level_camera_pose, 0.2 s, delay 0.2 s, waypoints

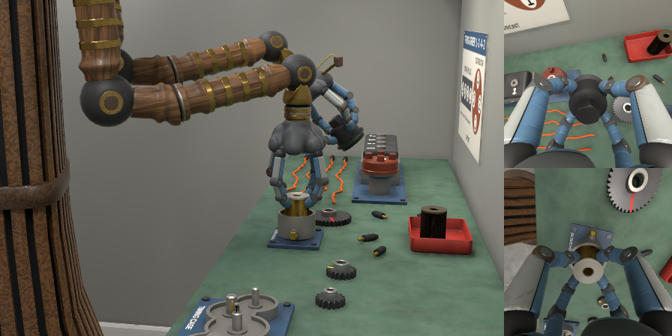R 100 398 1528, 0 100 0, 73 0 -68, 48, tips 0 -34 178, 34 0 178, 0 34 178, -34 0 178. L 235 284 1805, 65 76 -6, 32 -34 -88, 63, tips 0 41 178, 42 0 178, 0 -42 178, -41 1 178. Base. Camera 500, 0 21 98, 100 0 0
R525600632500600500573500432048t500500500i500500500m500500500r500500500 L559571701565576494532466412063t500500500i500500500m500500500r500500500 B500500500

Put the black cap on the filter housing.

R525597632501600500573499431055t500496500i504500500m500504500r496500501 L559571701565576494532466412049t501479491i469501486m501528487r530502486
